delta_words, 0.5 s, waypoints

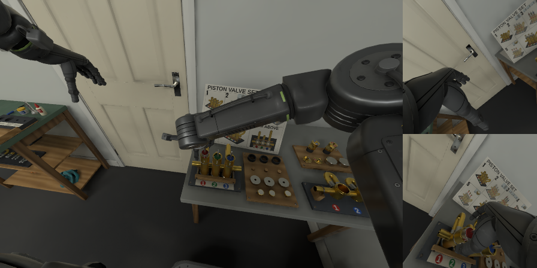R -3 397 339, 0 100 1, 33 -1 94, 41, tips 13 3 104, 12 76 105, 5 36 61, -8 34 55, -18 33 50. L -302 174 362, 0 100 0, -15 0 -99, 81, tips 13 10 103, 18 -89 104, 3 -90 105, -11 -90 102, -24 -88 86. Base. Camera 559, 0 68 73, 100 0 0

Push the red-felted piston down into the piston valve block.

R right 1 down 27 away 3 cw 11 open 1t500500500i500500500m500500503r499500501l500500500 L right 1 away 1 B500500501
